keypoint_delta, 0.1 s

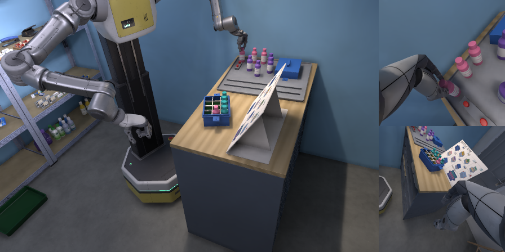R -277 719 847, 0 100 0, 93 0 37, 31, tips 13 18 134, 16 83 135, 7 47 80, -11 44 71. L 281 777 1777, 0 100 0, -71 0 -71, 11, tips 15 -31 134, 16 -71 136, 7 -47 80, -11 -43 71. Base. Camera 1700, -7 62 78, 99 11 0

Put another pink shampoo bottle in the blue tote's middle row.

R500500500t500500500i500500500m500500500r500500500 L500500500505500504496500496t501495500i500502500m500500499r500500499 B500500500
